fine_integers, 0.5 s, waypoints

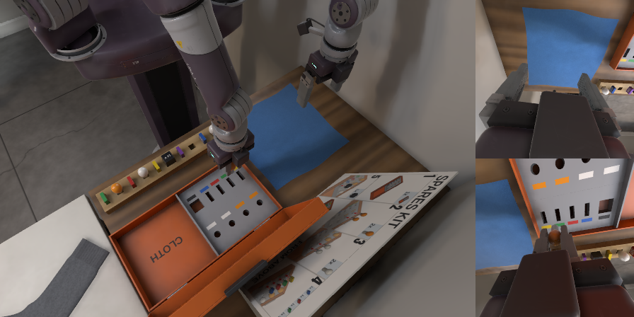R 421 3 99, 0 0 -100, 13 -99 0, 23. L 394 268 191, 0 0 -100, 0 -100 0, 94. Base. Camera 698 -140 710, -41 24 -88, 50 87 0
42098,303,9940,31327,2012,-76,2310,39356,26760,19140,-31415,2,17,9400,0,0,0

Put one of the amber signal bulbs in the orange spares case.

50890,3541,8262,31391,1858,6,1458,39357,26742,19146,-31412,2,15,9400,-1,1,-1
